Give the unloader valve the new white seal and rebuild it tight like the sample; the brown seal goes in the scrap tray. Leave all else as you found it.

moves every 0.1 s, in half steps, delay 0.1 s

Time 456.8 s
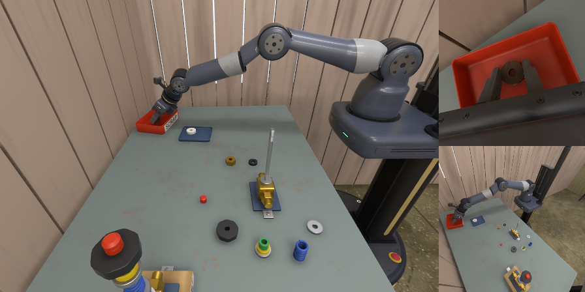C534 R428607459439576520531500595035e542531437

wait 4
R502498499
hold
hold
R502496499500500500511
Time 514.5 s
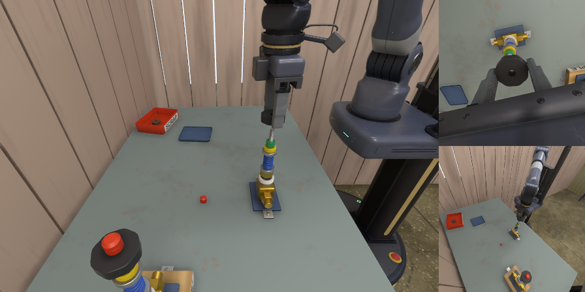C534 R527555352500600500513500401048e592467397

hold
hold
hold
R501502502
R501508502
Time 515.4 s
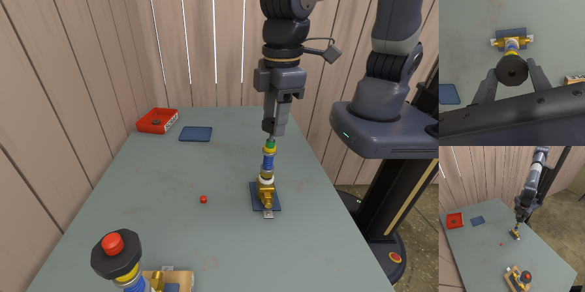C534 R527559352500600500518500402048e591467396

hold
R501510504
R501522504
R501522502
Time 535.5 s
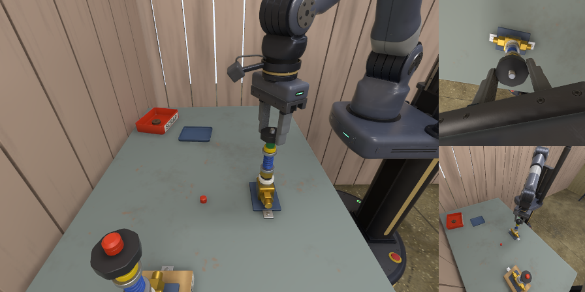C534 R527565352499600500463500593047e590468396

R504500501501612498500
R504500501499610498500
R504500501499612498500
R504500501499612498500
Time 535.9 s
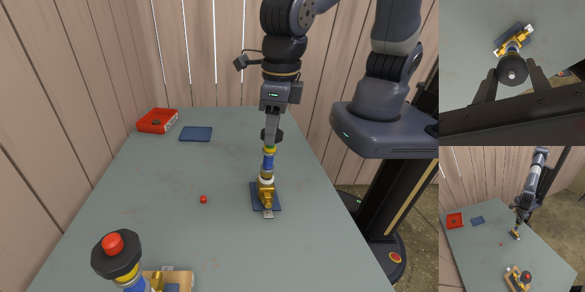C534 R527565352499600500535500594047e590468396

R504500501499614498500
R504500501499612498500
R502500501499612498500
R502500501499612498500
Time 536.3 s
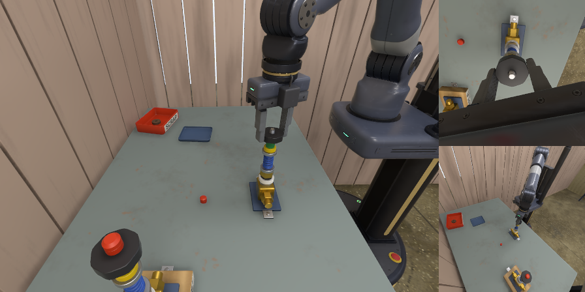C534 R527565352499600501596501527047e590468395

R502500501499612498500
R502500501499604498500
R502500501499564498500
R502500501498524499500
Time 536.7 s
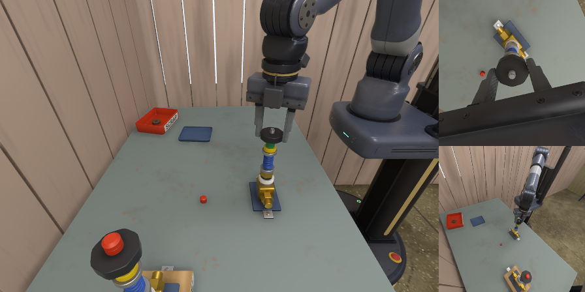C534 R527565352499600501590501457047e590468395

hold
hold
R502500501498498499514
R502500501498488499500
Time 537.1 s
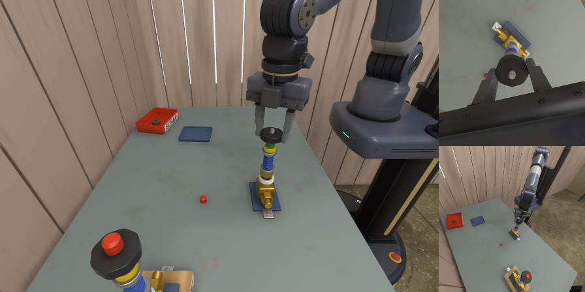C534 R527565352499600501585501448047e590468395

R502498501498450499500
R501498502499412498500
R501498502500392500500
R501498502498388501500
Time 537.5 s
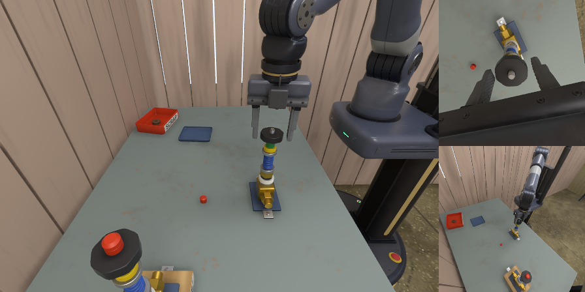C534 R527565352500600501600500491061e589468395

R501496502498388501500
R501498502498390501500
R502500501498388501500
R502500501500388500500
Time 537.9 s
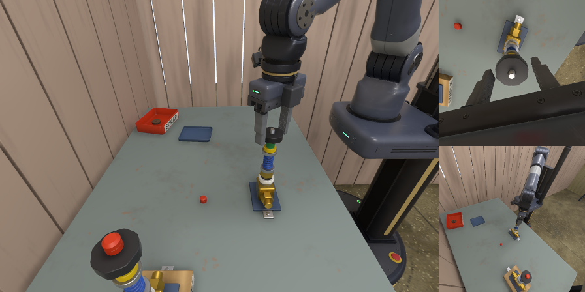C534 R527565352500600500574500568061e589468395

R501498502500388500500
R501498502498390501500
R501498504498390501500
R503498503500388500500
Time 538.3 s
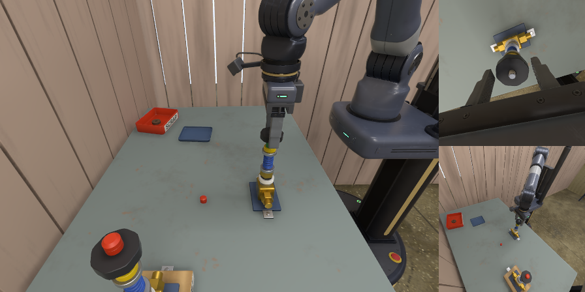C534 R527565352500600500499500600061e589468395

R502498501500388500500
R501498502498388501500
R501498502498388501500
R501498502500390500500
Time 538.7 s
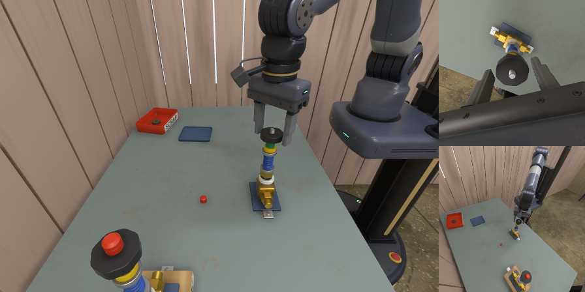C534 R527565352500600500425500566061e589468395

R502498501501390502500
R503500503498388501500
R501498504498388501500
R501498502498388501492
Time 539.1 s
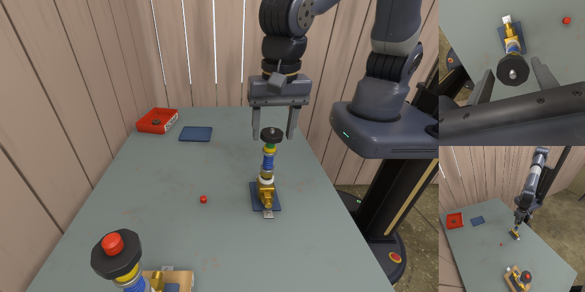C534 R527565352500600500401500489061e589468395

R501498502498390501500
R501498502500398500500
R501498502501436502500
R502500501
